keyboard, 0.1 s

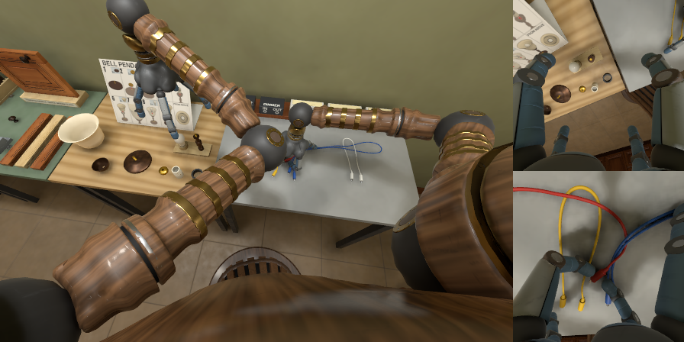R 139 796 481, -3 100 -2, 46 -1 -89, 23, tips 0 -22 163, 146 0 157, 0 21 163, -145 0 158. L -277 512 515, 0 100 0, 98 0 18, 195, tips 0 110 179, 110 0 179, 0 -110 179, -110 0 179. Base. Camera 799, 0 88 47, 100 0 0

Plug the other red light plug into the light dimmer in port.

R> d1 x9 thumb 0 1 0 middle 0 -1 0
